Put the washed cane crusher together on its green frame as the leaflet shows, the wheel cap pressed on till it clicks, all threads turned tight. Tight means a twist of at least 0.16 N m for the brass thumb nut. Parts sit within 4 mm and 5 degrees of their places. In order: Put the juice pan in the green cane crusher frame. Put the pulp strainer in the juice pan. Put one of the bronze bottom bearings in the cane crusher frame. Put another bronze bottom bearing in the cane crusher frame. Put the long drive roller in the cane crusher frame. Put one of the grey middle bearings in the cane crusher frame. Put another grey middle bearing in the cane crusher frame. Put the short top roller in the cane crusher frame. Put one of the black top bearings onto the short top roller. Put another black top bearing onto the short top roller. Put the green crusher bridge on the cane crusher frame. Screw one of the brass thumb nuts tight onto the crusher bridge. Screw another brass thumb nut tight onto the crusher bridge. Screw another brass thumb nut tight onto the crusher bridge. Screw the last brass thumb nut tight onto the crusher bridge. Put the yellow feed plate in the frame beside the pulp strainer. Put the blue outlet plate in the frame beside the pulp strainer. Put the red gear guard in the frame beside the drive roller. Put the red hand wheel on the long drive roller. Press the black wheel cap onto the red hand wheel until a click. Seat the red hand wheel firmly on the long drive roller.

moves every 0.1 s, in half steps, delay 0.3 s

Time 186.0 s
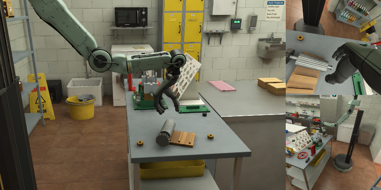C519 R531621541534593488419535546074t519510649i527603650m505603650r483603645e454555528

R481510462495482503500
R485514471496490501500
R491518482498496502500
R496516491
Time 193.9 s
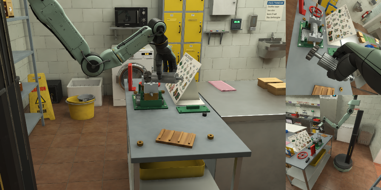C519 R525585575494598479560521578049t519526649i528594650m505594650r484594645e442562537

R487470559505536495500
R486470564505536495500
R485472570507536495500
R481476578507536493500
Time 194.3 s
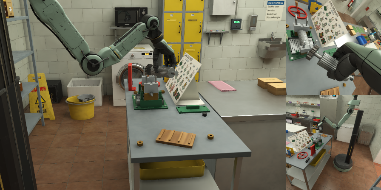C519 R524580585491598484577516561049t519526649i528594650m505594650r484594645e440562542

R478480585507536493500
R474484595507534493500
R471490600506532491500
R470500604506526491500t500535489r500494499
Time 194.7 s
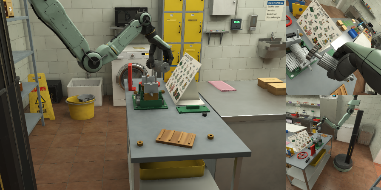C519 R520577602492599491592511538049t519525649i528594650m505594650r484594645e437561550

R469510602506520491500
R470524596506516491500
R474538585503512493500
R481552557
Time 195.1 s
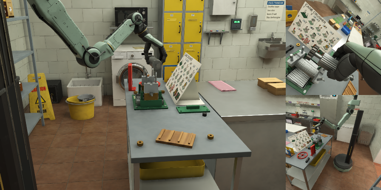C519 R515578625496600497599504517049t519525649i528594650m505594650r484594645e434558561

R488556530
R497550507502500498500
R499538496
R501522494
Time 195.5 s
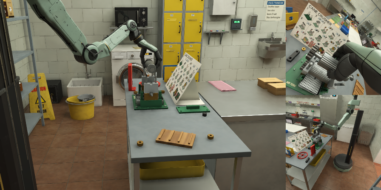C519 R510589641500600498600500509049t519525649i528594650m505594650r484594645e429556570

R499510496
hold
hold
hold
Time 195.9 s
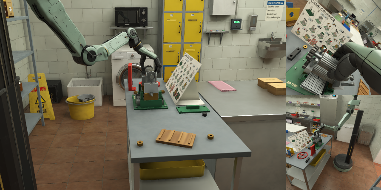C519 R510599642500600499600500509049t519525649i528594650m505594650r484594645e428558568

R501490496
R499492496
R497498495504500499500
R495506493506498499500
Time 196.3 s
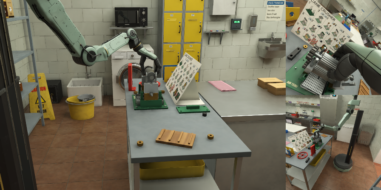C519 R510599642500600499600500509049t519525649i528594650m505594650r484594645e427558568

R495514493t501535489i499483497
R497520495
R498518500
R498514500
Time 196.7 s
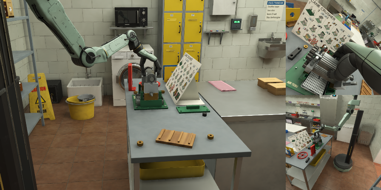C519 R510601641500600502599500510049t519525649i528594650m505594650r484594645e427559566

R498508500
R498502498
hold
hold
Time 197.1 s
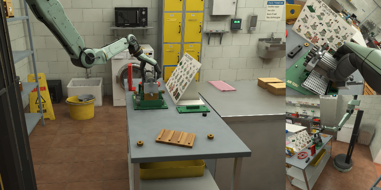C519 R509608641500600502599500510049t519525649i527593650m505593650r484594645e426560565

R500500498t500519496i500492499m500492498r500497500
Rt500501500i500501500m500500501r500500501
R498496498t501500500m500501500r500501500
R498494498t500500499i500501500m500501500r500501500
R498488498t500501500i500501500r500501499
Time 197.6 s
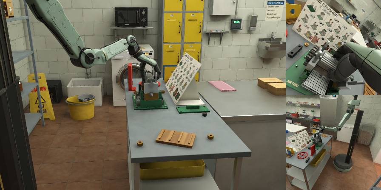C519 R509608641501600502599499510051t519523649i527594650m505594650r484594646e426560565

R498476498t499500500i500501500m500501500r500502500
R498454498t500496500i500505500m500505500r500505500
R498440498t500490500i500508500m500508500r500508500
R500444500t500489500i500508500m500508500r500508500
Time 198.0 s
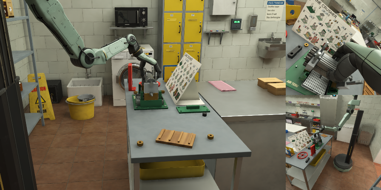C519 R509605641501600502599499510054t519522649i527595650m505595650r484595645e426560565

R500458500t500493500i500504500m500504500
R500472500i501500500m500500499r500501500
R500482500i500498500m500498500r500499500
Ri500497500m500498500r500498500
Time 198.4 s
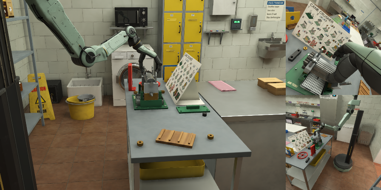C519 R509593641501600502599499510073t519512649i527604650m505604650r484604645e427559567

Rr500497500
hold
hold
hold
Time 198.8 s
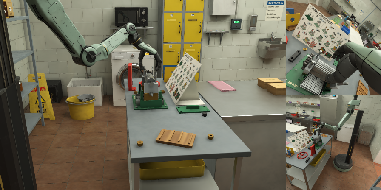C519 R509591641500600502599499510071t519511649i527601650m505601650r484602645e428558567

hold
hold
R502500498
hold
R500500500
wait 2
Rt500498500i499503500m500494498r500499500
Rt500490501i497512501m500477487r500481495
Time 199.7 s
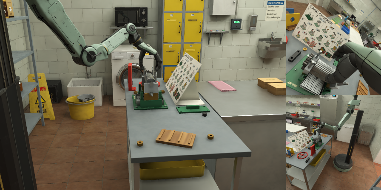C519 R509591641500600502599499510071t519511649i527601650m505601650r484601645e428558567

Rt500482500i494519500m502457464r501456474
Rt500480498i494518498m502463453r502454451
Rt501486498i496511497m503479457r502471444
hold
hold
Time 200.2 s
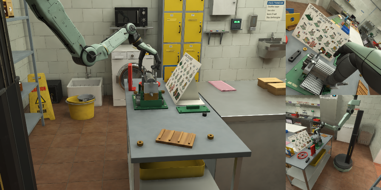C519 R509591641500600502599499510077t519494649i521621650m507559614r485557617e428558567

Rm500499497r500500496
hold
Rm500500499
hold
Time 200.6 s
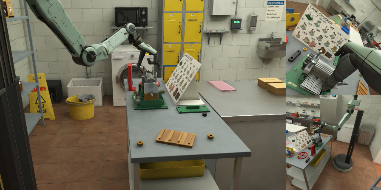C519 R509591641500600502599499510081t520487647i520622649m508552590r486548580e428558567

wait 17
R487492502500506500500t500502501i500501500
R475484505502512500500t500501500
R464478507504516501500
R456476508504522499500i500501500
R445484510506528499500
R439498509508532500500
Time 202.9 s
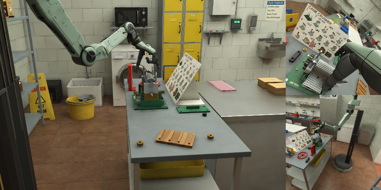C519 R507589641500600503600499506081t520488648i520623649m508552590r486548580e427558568

R442516503508532501500
R447528498506532501500
R456536498506534501500
R460542497508534501500
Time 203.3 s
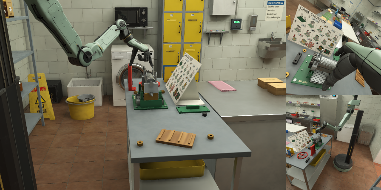C519 R494586643503600509598499483080t520488647i520622649m508552590r486548580e419560570

R460546495508534501500
R460546495506534499500
R460548495506532499500
R462550495508532501500
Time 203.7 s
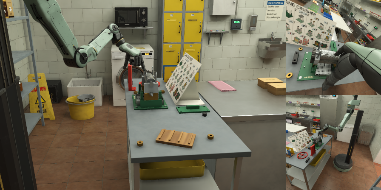C519 R485593643505599513592501461080t520488647i520622649m508552590r486548580e415561570

R465548493508528501500
R469544494506524501500
R472538495504520501500
R478532496504514501500
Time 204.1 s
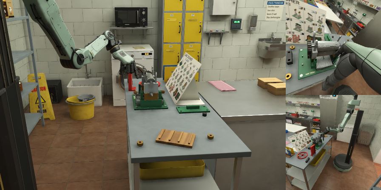C519 R477604642509598517579503439080t520488648i520622649m508552590r486548580e411562570

R484524497502508502500
R490514498500504502500
R496506499
hold
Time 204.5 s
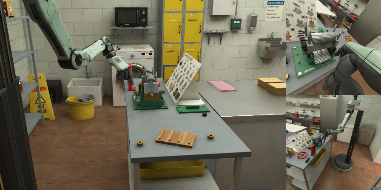C519 R471613641512597520569506428080t520488648i520622649m508552590r486548580e409563569

hold
hold
hold
B499500501
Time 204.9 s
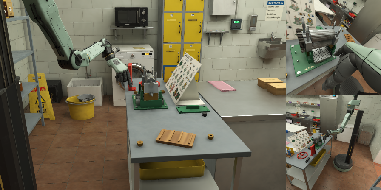C519 R470615641512597519568507427080t520488648i520622649m508552590r486548580e409563569

B498500505
B496500512
B494500519
B491500524
R496498501 B489500530
B487500536
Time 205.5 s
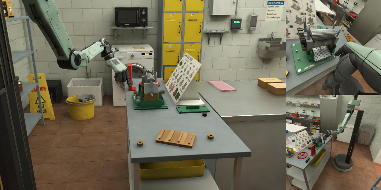C519 R466615643511597520570507428080t520488648i520622649m508552590r486548580e405563570

B486499541
R500500500 B484499545
B482499549
R498500499 B480499553
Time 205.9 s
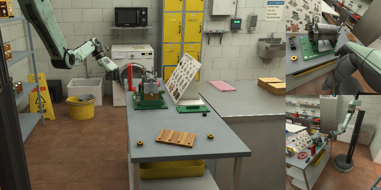C519 R448614651509597521576507436080t520488648i520622649m508552590r486548580e394563573

B479499557
B478499560
B477499564
R500500500 B476498566
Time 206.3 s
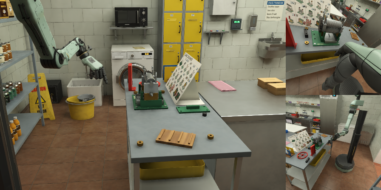C519 R423615659506597522584507446080t520488648i520622649m508552590r486548580e382563574

B476498568
B475498567
B475498567
B475498567
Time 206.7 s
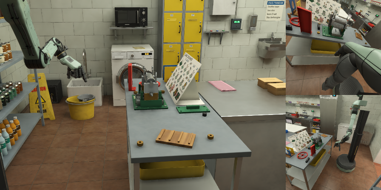C519 R379615664501597522594507466080t520488648i520622649m508552590r486548580e356563572

R501498499501500501500 B475498567
B476498566
B477498565
B477498562
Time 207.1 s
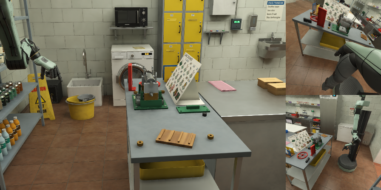C519 R343615661497597522598506484080t520488648i520622649m508552590r486548580e339563567

B478498559
B479499556
B481499553
B482499550
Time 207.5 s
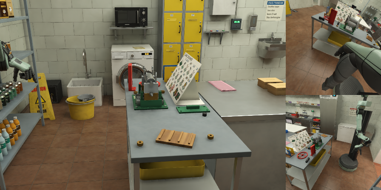C519 R300615649492597521600507506080t520488648i520622649m508552590r486548580e316563555

B484499545
B486499540
B488499535
R502500501 B489499530
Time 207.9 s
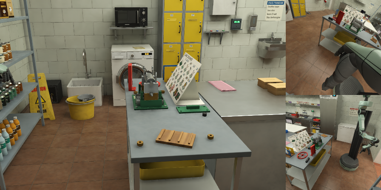C519 R272614634488597520597507522080t520488648i520622649m508552590r486548580e303563544

B491499524
B494499518
R502500501 B496499512
hold
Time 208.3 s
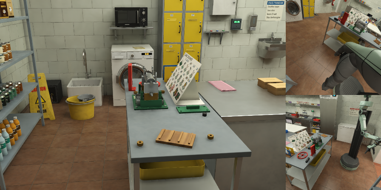C519 R256614623487597519595507532080t520488648i520622649m508552590r486548580e297563537

B502499502
B507499501
B513499502
B519500503
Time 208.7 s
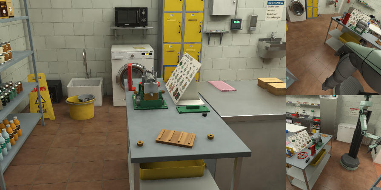C519 R252614620486597518594507534080t520488648i520622649m508552590r486548580e296563536

B525500505
B531500505
B536500504
B541500504
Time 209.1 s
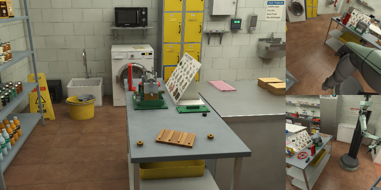C519 R255614626486597519594507534080t520488648i520622649m508552590r486548580e298563544

B546500505
B550500505
B553501504
B557501504
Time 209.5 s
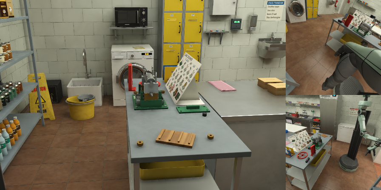C519 R259614640486597519594507534080t520488648i520622649m508552590r486548580e302563556

B560501502
B562501501
B563501501
B564501501
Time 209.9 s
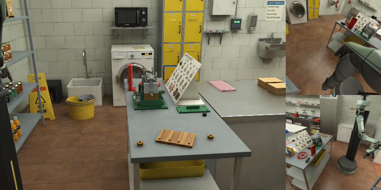C519 R265614665486597518594507534080t520488648i520622649m508552590r486548580e310563584

B564501500
B564501499
B564500499
B563500498
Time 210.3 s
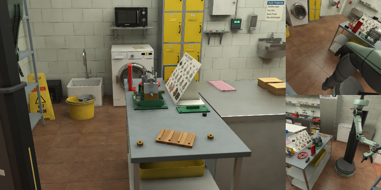C519 R272614688486597518594507535080t520488648i520622649m508552590r486548580e315563604

B560500499
B558500500
B555500500
B551500500
